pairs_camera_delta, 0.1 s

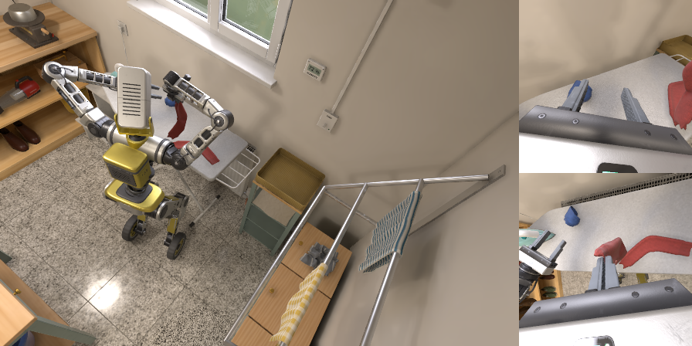R -426 -378 1436, -17 18 97, 84 54 5, 3. L -594 -472 1624, 72 2 69, 33 87 -37, 60. Base. Camera 2195, 18 -57 -80

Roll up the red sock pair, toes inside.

R: position x=-4 y=+3 z=-2 rotation rx=-0.7 ry=+0.8 rz=+4.3 grip=-3 | L: position x=+0 y=+0 z=+0 rotation rx=+0.0 ry=+0.1 rz=+0.0
